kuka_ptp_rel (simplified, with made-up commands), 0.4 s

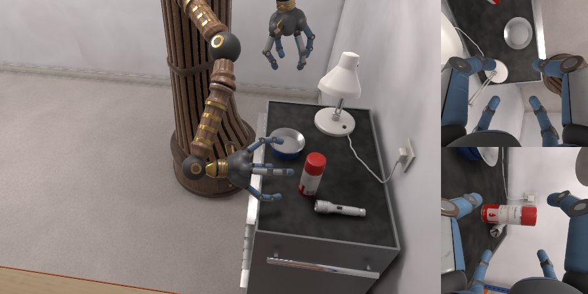R joints 4 85 128 59 137 108 93, 873 -345 1085, 49 86 -17, 68 -25 69, 163, tips 0 -91 179, 92 0 179, 0 92 179, -92 0 179. L joints 11 108 -88 96 -86 93 -18, 649 -112 1306, 23 7 -97, -22 -97 -13, 101, tips 0 61 179, 60 0 179, 0 -60 179, -61 0 179. Torso joints 454. Camera 1356 -938 2005, -54 40 -74, 59 80 0

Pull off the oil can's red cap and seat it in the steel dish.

R: PTP_REL {A1 1.99, A2 -4.15, A3 3.24, A4 -10.79, A5 2.24, A6 -4.93, A7 1.87}
R: GRIP(163.7)
L: PTP_REL {A1 -9.44, A2 -1.95, A3 -5.35, A4 -8.92, A5 -6.14, A6 -2.39, A7 -4.27}
L: GRIP(102.2)
